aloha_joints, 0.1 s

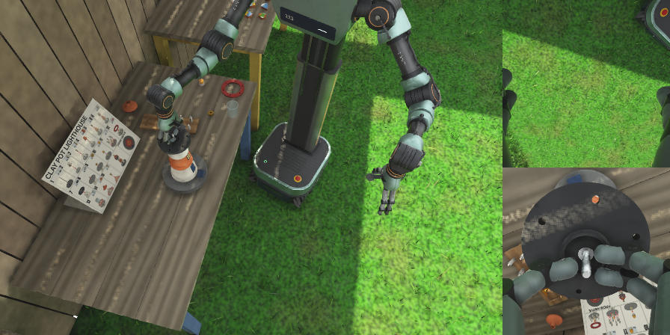R joints 52 4 44 3 -96 -4, 661 -273 303, 0 0 -100, 100 3 0, 14, tips 0 -16 130, 12 15 131, -12 15 130. L joints 15 50 88 51 -103 33, 467 511 338, 1 -1 -100, -83 -56 0, 126, tips 0 79 143, 12 -78 144, -12 -78 144. Torso joints 881. Base. Camera 1168 414 1444, -42 -26 -87, -54 84 0
[0.254, 0.874, 1.544, 0.882, -1.799, 0.576, 1.00, 0.000, 0.079, 0.143, 0.012, -0.078, 0.144, -0.012, -0.078, 0.144, 0.902, 0.065, 0.772, 0.045, -1.669, -0.078, 0.11, 0.000, -0.016, 0.130, 0.012, 0.015, 0.131, -0.012, 0.015, 0.130, 0.881, 0.000, 0.000, 0.000]

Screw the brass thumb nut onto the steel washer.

[0.253, 0.875, 1.545, 0.882, -1.798, 0.577, 1.00, 0.000, 0.080, 0.143, 0.012, -0.078, 0.145, -0.012, -0.077, 0.145, 0.906, 0.069, 0.859, 0.046, -1.761, -0.094, 0.25, 0.000, -0.028, 0.131, 0.012, 0.026, 0.131, -0.012, 0.026, 0.130, 0.882, 0.000, 0.000, 0.000]
